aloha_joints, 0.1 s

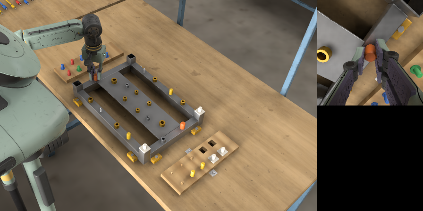R joints -87 104 74 116 -109 -97 -61, 596 185 65, 0 0 -100, -49 87 0, 16. Torso joints 587. Base. Camera -139 -736 1146, 54 42 -73, 67 -74 6
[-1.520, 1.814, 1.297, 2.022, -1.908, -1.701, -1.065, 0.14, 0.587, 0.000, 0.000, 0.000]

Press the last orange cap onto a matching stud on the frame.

[-1.516, 1.808, 1.312, 2.025, -1.901, -1.696, -1.067, 0.00, 0.586, 0.000, 0.000, 0.000]
